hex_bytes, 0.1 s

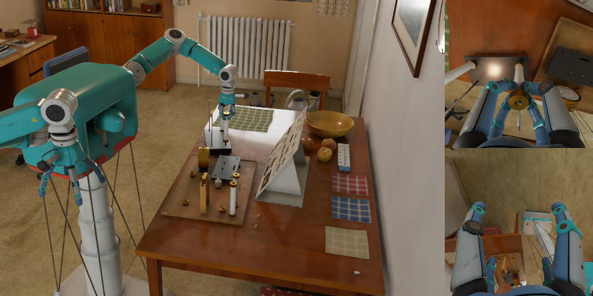R -362 639 960, -1 100 0, -45 -1 89, 126, tips 0 -73 123, 72 0 123, 0 72 123, -72 0 123. L 34 908 1960, -2 100 1, 77 2 -64, 15, tips 0 14 123, 14 0 123, 0 -15 122, -14 0 123. Base. Camera 1847, 1 48 88, 100 -2 0

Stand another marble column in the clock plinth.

8008008008008008000008008008008008008008008008008008008007FC8048577F9803800FFC800800800800800800800800800800800800800800800
